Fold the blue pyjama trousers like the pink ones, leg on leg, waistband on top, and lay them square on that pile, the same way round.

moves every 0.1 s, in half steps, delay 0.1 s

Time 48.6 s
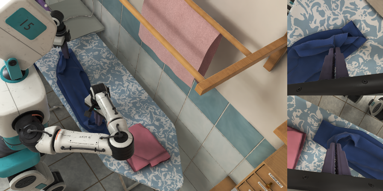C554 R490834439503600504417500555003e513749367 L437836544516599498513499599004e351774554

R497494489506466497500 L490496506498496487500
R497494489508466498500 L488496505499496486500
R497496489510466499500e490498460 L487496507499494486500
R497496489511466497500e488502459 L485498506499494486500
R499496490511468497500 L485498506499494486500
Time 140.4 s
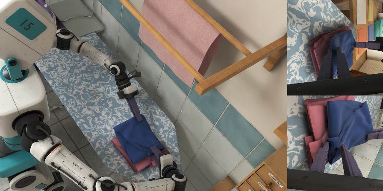C554 R556832405475559577482419556024e502773336 L539824441547562437537422450009e441778519

R496506507500500500490e500494500
R496504507
R499500506500500500497
hold
hold
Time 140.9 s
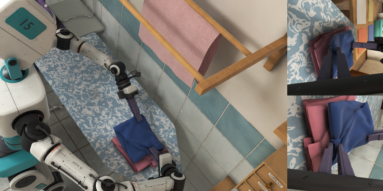C554 R555832406475559577482419556012e502772336 L539824441547562437537422450009e441778519

R500502500500500500494
R499502502500500500494
R499502502
hold
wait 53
R501494498 L501500498500498500500
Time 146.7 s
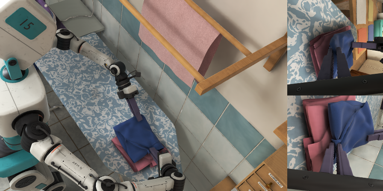C554 R555832407475559577482419556008e502772336 L539823441547562437537422450009e441778519

R501488498
R503484499 L503498499500496500500
R504480497502500501500 L504498497500496500500
R504478497 L504496497500496500500
R505476498 L502494497500494500500
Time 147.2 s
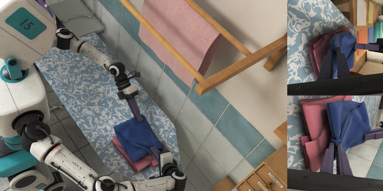C554 R555828406475558577482419555008e502771335 L539823441549562439539422452009e441777519

R505478498 L504494497500494500500
R505480498 L504496500501496498500
R507480499 L504496500500496500500
R509480500 L506494501500494500500
R509482500 L509492500
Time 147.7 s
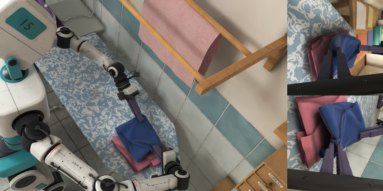C554 R557822406475558577482419555008e502770336 L541822440552562442542422453009e442775519

R509484500 L507490499500496500500
R511486501 L508490502500496500500
R509486500 L508492502500496500500
R509490500 L508494502
R506492501 L505496503500498500500
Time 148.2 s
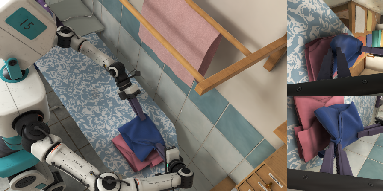C554 R560818406475558577482419555008e504769339 L543820441554563444543422455009e443773518

R503496502 L503496502
hold
hold
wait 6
R503500499 L502502501
R506502501 L505502503499498502500
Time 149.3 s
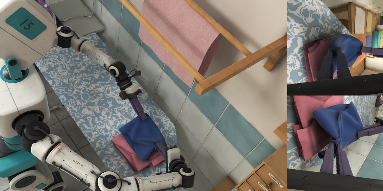C554 R560818406475558577482419555008e505769339 L543819441554562444543422455009e443773518

R509502505499498502500 L505502503
R509504505 L505504503497500501500
R507504504499500502500 L507506504497500501500
R507506504498500503500 L507506504498500503500
R507506504 L505504503498498503500
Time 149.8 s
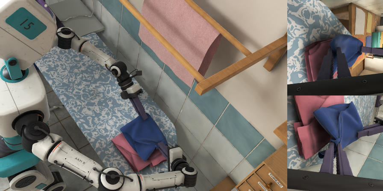C554 R563819407473558577483419556008e507770345 L545820442554562443545422457009e443774516

R507508504496498503500 L505506503
R506510501 L503508502497498501500
R504510500498500503500 L503510502496500503500
R503512499498500503500 L502512501497500505500
R502514501496498503500 L503514499497498505500
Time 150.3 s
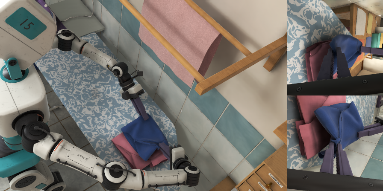C554 R564821408471559575485420557008e510771351 L546823443553562442547422459009e444776515

R502512501496498503500 L501512498
R500510500498500503500 L498510499499498502500
R495510497498500503500 L495510497
R492508493 L491510495499500502500
R490508492499498502500 L490508492
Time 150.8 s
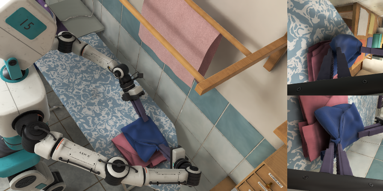C554 R564825407468560573486421559008e511772354 L546826442552563442550423460009e443778514

R489506491 L487506490497498501500
R489506491 L485506489
R487506490 L486508492499500502500
R489508491 L489508491
R490508492 L489508491500500500500
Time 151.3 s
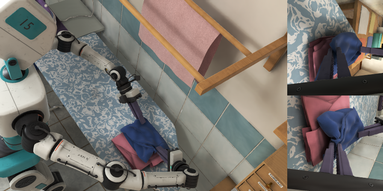C554 R561827405468560573486421559008e509773349 L542828440552563441551423462009e442778516

R490506492501500498500 L490508492503500499500
R490506494501498498500 L489506491504500497500
R492506493501498498500 L490506490
R491506495502500497500 L490508492501500498500
R491508495504500497500 L491510495502500497500
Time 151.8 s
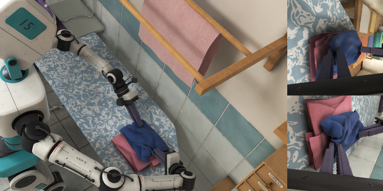C554 R558828403468560573484420558008e506773343 L540830437553563443549422461009e442778517

R492508493504498497500 L490508492504500497500
R496506495 L492510493
R496506495501500498500 L492510493503500499500
R494508494502500497500 L491512495504500497500
R494508494 L491512495504500497495e501490503
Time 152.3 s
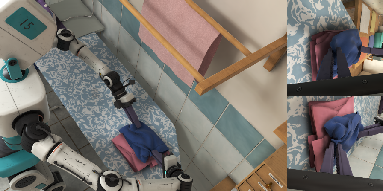C554 R556830402469559575482419556008e505774341 L538831436555562444547422460009e442777518

R495508497502498497500 L491512495503500499495
R497508498502498497500 L493514496503500499495
R497508496501500498500 L492516493
R497508496501500498500 L492518493504502500500
L491518495
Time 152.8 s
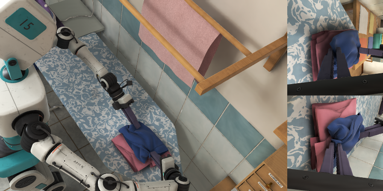C554 R555832401470558576479419555008e503775339 L538832435559560446545420460008e442775519

L491518495504502505500
hold
hold
hold
hold
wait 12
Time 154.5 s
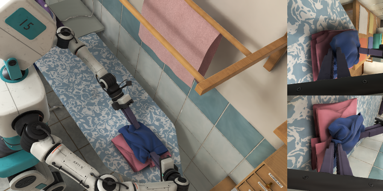C554 R555832401471558576479419554008e503775338 L537832435559560446544420459008e442775519

hold
hold
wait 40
R503498502 L498514499
R506494506 L500510500504502505500
R508490507 L503506502506502506500
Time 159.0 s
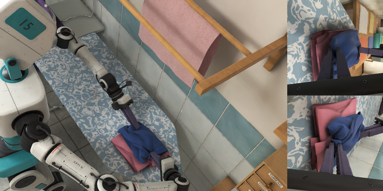C554 R556831401470558576479419554007e503775339 L537831435558561446545421459008e442775519

R508488507 L505502503506504506500
R509486505500502500500 L504496505
R510484506 L506492506
R510480508 L510488508
R510480508 L512486507502502501500
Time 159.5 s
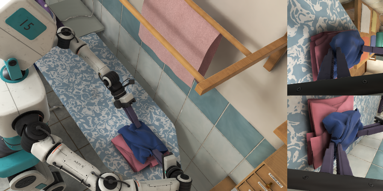C554 R558827403471558576479419555007e505773340 L539829436555564446546423456008e443774518

R510482506 L511484509
R511482509500502500500 L513482510
R510482508 L513480510
R509482505 L510480506
R508480502 L509480505
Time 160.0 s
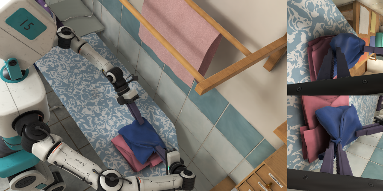C554 R561822405472558576480419555007e506772343 L542825439555564446546423455008e443772517

R505480503 L504480505
R503480502 L503480504
R503480502 L503480504
R503480502 L503480502
R502482501 L501480503
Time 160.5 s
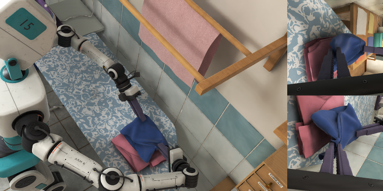C554 R562816405472558576480419555007e507770344 L543819440555564446546423455008e443770517

R500482500 L502482501
R500482500 L502484501
R502486501 L500486500
R501490498 L500488500
R500494500
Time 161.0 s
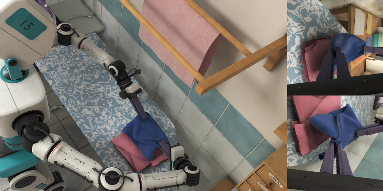C554 R562812405472558576480419555007e507769344 L543815440555564446546423455008e443768517

L500498500
hold
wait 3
R498496499 L498494499
R497492498 L497488498
R495488497 L495486497498500499500
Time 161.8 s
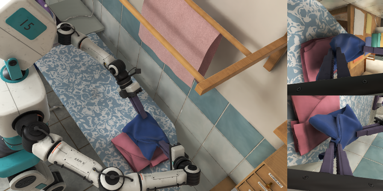C554 R562811405472558576480419555007e507768343 L543813440555564446546423455008e443767518

R493490496 L493486496
R494490494 L493486496499498497500
R493490496 L493486496
R491494495 L493490496
R492496493 L491496495
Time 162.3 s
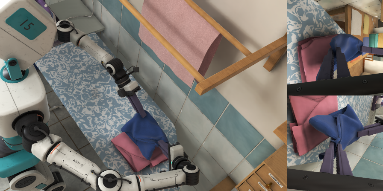C554 R560809404472558576480419555007e505768340 L541810438556563446545422456008e443764519

R490498494502498501500e492490489 L488500493
R488500493e490490485 L486500492
R485500489e486496481 L485498489e499488506
R484498487500500500500e487500479 L484498489
R484500487e484498480 L484500489
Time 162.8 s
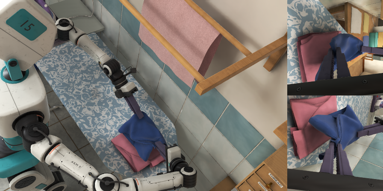C554 R556808402471558576480418554007e502766335 L537809436556563446545422456008e442762520

R484502489e487500482 L484504489
R485502489e486502483 L487500490
R487504490501500498500e485504482 L487504490
R490510490502500497500e486504483 L490510492502500497500
R492516493505500496500e490500485 L492516493504500493500
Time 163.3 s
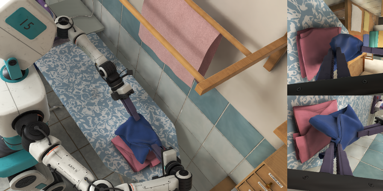C554 R553810399472558577478418554007e498767330 L534811433557562447544422456008e442760521

R496518495506500494500e491502488 L495518497504500493500
R500516500506500494500 L498516499506500494500
R505516503504500493500 L504516505506500494500
R510516508504500493500 L510516506506502494500
R515514511506500494500 L515514511504500493500
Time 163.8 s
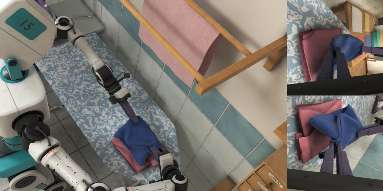C554 R553815399476556579473417550007e497768328 L534816433561561449539422452008e442762521

R516514511506500494500 L516514513504500493500
R516514513503500495500 L517514514505500496500
R517512514503500495500 L516512513505500496500
R518510512503500495500 L516510511503500495500
R516508511 L516508511502500497500
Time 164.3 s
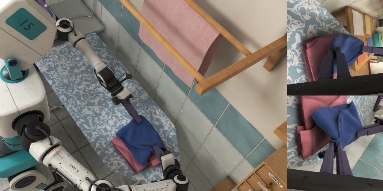C554 R558818403478554581469417547007e500770332 L539819437564560452535421449008e442764520

R516508511502502497500 L516508511502500497500
R516508511 L516508511502500497500
R515506511501500498500 L515508511
R514508512 L515508511501500498500
R515510511 L513510510
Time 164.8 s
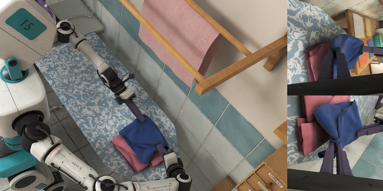C554 R562820406479553582468417546007e503772337 L543822440565559452534421448008e443766519

R511512509 L513510510500500500500e503504495
R510514508499500502500 L511512509499500502500e504502493
R510514508 L510514508498500503500
R508514507498500503500 L508516507
R507516504498500503500 L506516506496500503500
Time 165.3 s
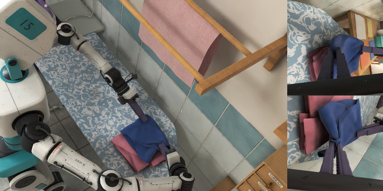C554 R565824408478554582470417546007e506774344 L546825442564560452535421449008e443769517

R507516504495500504500 L506514506495500504500
R504514505495500504500 L504514505497500505500
R504514505495500504500 L503516502497500505500
R503514502496500507500 L503514502495500504500
R505512503496500507500 L503514504494500506500
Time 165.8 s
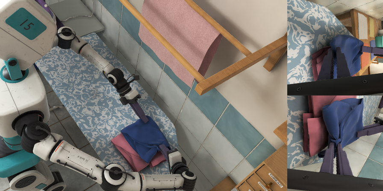C554 R566828409475555579474417550007e509776351 L547829443561561449539421452008e443774516

R504512505495500504500 L503514504496500507500
R503512504495500504500 L503512502497500505500
R502512501494500506500 L503510502497500505500
R502512501494500506500 L503512502494500506500
R501510503494500506500e514508574 L502512501494500506500
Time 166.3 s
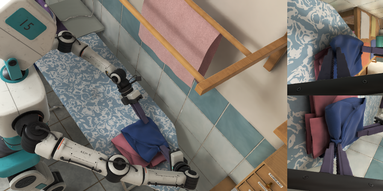C554 R567831410473558577478418553007e512777361 L548833444557562446544421456008e444778514

Re510506560
L500504500
R498500499500500500500
hold
hold
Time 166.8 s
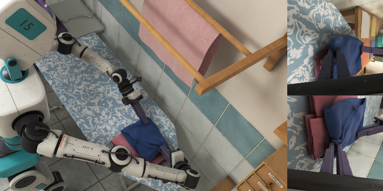C554 R567832410471558576479418554007e513778369 L548833444557562445544421457008e444779514

hold
hold
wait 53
R502500501500500500505e499498490 L503500499502498501510
R501498503500500500511e497496480 L503498499
R501498503e495496476 L502496497
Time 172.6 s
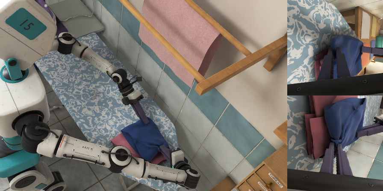C554 R567831410471558576479419554007e513777367 L548833444557562446545422457017e444778513

R501496503500500500518e495494476 L504494497500500500508
R501494503e495496481 L502492497
R500494500500500500508e494498483 L501494498500500500508
R500496500500502500500 L502494501
R500496500500502500506 L500494500499500502506
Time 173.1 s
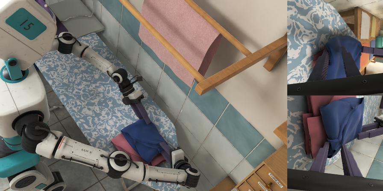C554 R567830411472558576480419555032e512777361 L549832443557563446545422457033e444778513

R501496498500504500500 L499492502
R502496497500504500506 L498494503500500500506
R501496494500504500500 L494494506
R503498490500504500504 L492494507500500500504
R503496486500504500500 L490496510
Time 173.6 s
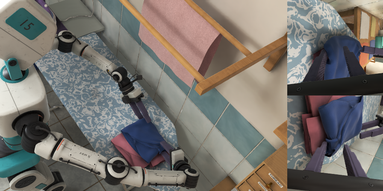C554 R567829409474558577481419555048e511776355 L548830445557563446545422457049e444776515

R504498484500504500504 L487498511500500500504
R504498484500504500500 L486496513
R503498483500504500500 L487494511
R501496482500504500500 L485496510
R499496481500504500500 L480498507500502500500
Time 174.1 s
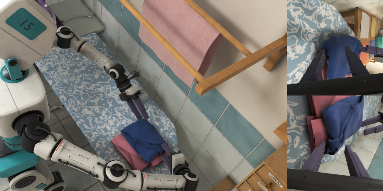C554 R568828405477558578484419556052e509775351 L544829447557563446545422457053e441775520

R497498480 L475500504500504500500
R494500478500498500503 L470502497500506500500
R490500476500496500500 L466502490500506500500
R488502477500496500500 L463502484500506500500
R482502479500494500500 L461502480
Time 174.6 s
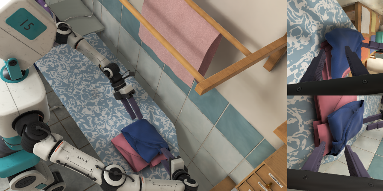C554 R566828399477558578483419556052e508775348 L535829446554562444543422455053e438773526

R479502479500492500500 L458504477500504500500
R480504482500494500500 L460504478499506502500
R479504484499494502500 L461506476499506502500
R480502487499494502500 L465504476500506500500
R483502490500494500500 L471504479500506500500
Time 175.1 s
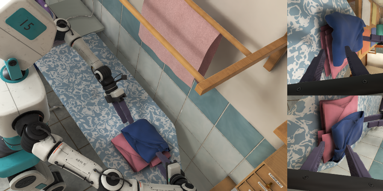C554 R561829394472559576480419555055e506775344 L525830440552562441541422453053e436771529

R486500492500494500500 L477504483500506500500
R489500496500494500500 L484502487e504492497
R494500499500494500500 L491502491500504500500
R496500500500494500500 L495500493500506500500
R497500501500496500500
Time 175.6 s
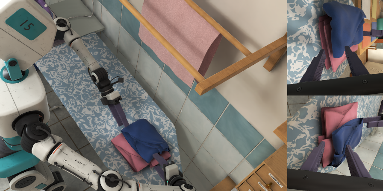C554 R558829393468559574477419554055e506775344 L521831436549562439539422451053e436771529

hold
hold
hold
R492498507502498501500 L503500495
R484496512502494501495 L506500490499500502500
R484498512500494500500 L508500486
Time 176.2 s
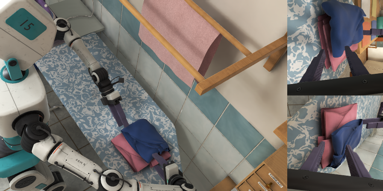C554 R557829394466558574476419553055e506775343 L521831435549562439539422451053e437771528

R488500514500496500488 L511500485500500500492
R490504513500496500500 L511500488
R490506513502496501488 L510504490500500500484
R493508512e498496499 L509506489
R494508510500500500491e497494494 L508506490500500500475
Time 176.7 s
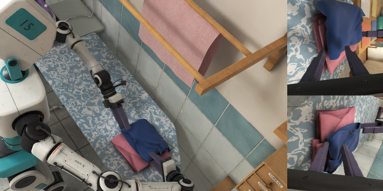C554 R553830397463558573474418551035e505775342 L524831432548563439539422451040e439772524

R494506506 L506504494
R495506504500500500489 L503504495500500500490
R498504503 L502506497
R498504503500500500493 L501504498500500500492
R499504502500500500493 L500504500500500500492
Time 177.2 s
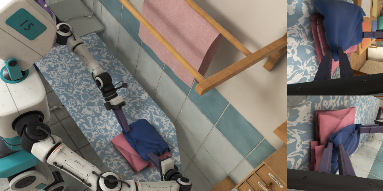C554 R552831399463558573474418551007e505775341 L525833430548563439539422451009e440773523

R498502499500500500495
hold
hold
hold
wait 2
R497500498 L499500497
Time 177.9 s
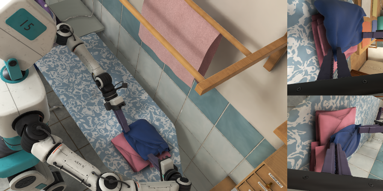C554 R552831399463558573474418552004e504775341 L525833430548563439539422451009e440773523

R494500494 L496500495
R492500493 L492500493
R492500493 L490502492
R490500492 L490502492
R489500491 L490502492
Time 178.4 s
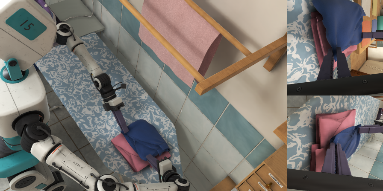C554 R550831397463558573474418552004e503775337 L523833429548563439539422451009e440772523

R487500490500502500500 L489500491500502500500
R487500490 L487500490
R487500490 L489500491
R487500490 L490500490
R485500489 L488500489
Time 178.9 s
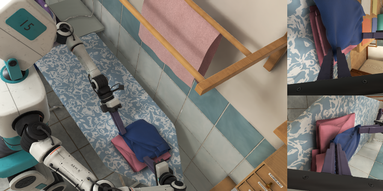C554 R547831395464558573474418552004e499774332 L520833427548562438539422451009e440772523

R485500489500500500500 L487500490
R488500489 L487500490500502500500
R487502490 L487500490
R487502490 L489502491
R485500489500500500500 L489502491
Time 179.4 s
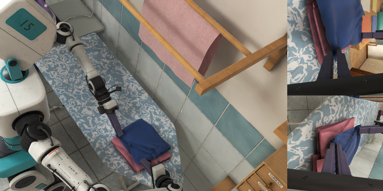C554 R543832392464558573474418552004e496773328 L517833424548562438538422451009e440771523

R487500490 L489500491e500494500
R489500491 L489500491
R489500491500500500500 L491500491
R490500492 L490502492
R492500493 L490500492501502498500
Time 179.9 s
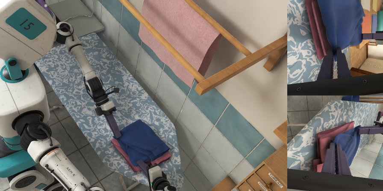C554 R540832389465558573474419552004e493771325 L514833422548562438538422451009e440771523

R493500496500500500500 L494500494
R495500497
hold
hold
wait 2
R499502497 L497502498
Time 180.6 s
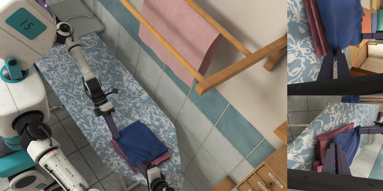C554 R539832389465558573474419552004e492770324 L513833421548562438537422450009e440771523

R497502496 L495502497
R496502495 L493502496499500502500
R496502495 L492504493
R495504497499500502500 L492504493
R495504497499500502510 L492504493499500502505
